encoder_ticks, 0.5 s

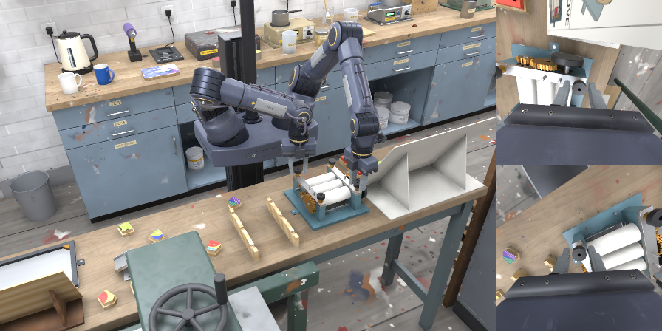R joints 1 53 47 108 -61 65 -78, 383 2 115, 0 0 -100, 37 93 0, 35. L joints -18 47 -14 84 -13 53 112, 539 140 115, 0 0 -100, 99 10 0, 35. Torso joints 584. Base. Camera 1437 -579 964, -77 29 -57, 38 92 -5
2063,2656,2581,3275,1358,2785,1159,35,1843,2588,1892,3001,1905,2655,3321,35,584,0,0,2048

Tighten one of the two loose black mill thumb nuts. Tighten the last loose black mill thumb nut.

2109,2701,2650,3275,1307,2836,676,35,1767,2607,1765,3004,2029,2641,3745,35,584,0,0,2048
